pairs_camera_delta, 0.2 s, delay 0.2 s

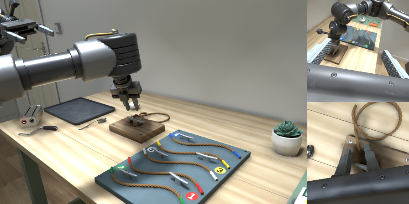R -87 22 1033, 20 71 68, 97 -2 -26, 28. L -412 -233 887, 85 40 -34, -50 41 -76, 110. Camera 412, -7 -94 -32

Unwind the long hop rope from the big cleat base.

R: position x=+8 y=+28 z=+28 rotation rx=+0.3 ry=+0.8 rz=-0.2 | L: position x=+0 y=+0 z=+0
